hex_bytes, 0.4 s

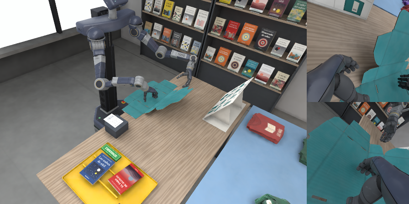R 44 1050 1235, 6 99 -8, 72 1 69, 73, tips 15 3 124, 21 91 125, 4 90 125, -12 91 122, -27 93 108. L 311 1001 1419, -82 42 -39, -57 -51 64, 72, tips 15 -3 125, 21 -90 126, 4 -91 125, -12 -92 122, -28 -93 108. Base. Camera 1088, 5 66 75, 100 -7 0

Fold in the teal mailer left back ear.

7E281893E7E69167623D580080080080080080080080080080080080080080080073783E81A82446F7753E0800800800800800800800800800800800800800800800800800800
